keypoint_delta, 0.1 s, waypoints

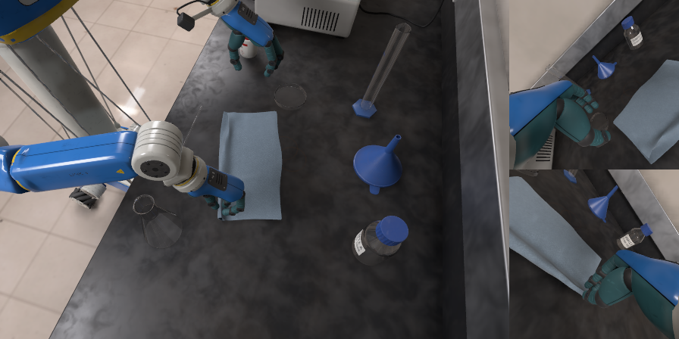R -60 614 249, -11 99 -8, 99 11 -6, 5, tips 16 32 125, 21 51 126, 4 54 126. L 3 489 522, 0 100 0, -98 0 18, 50, tips 15 -14 124, 21 -79 126, 4 -80 125. Camera 658, 1 88 48, 100 -1 0

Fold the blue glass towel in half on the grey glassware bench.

R493510498511502505500499505t500504500i500499500m500496499 L501500498502499500494500503t500500500i500500500m500501500
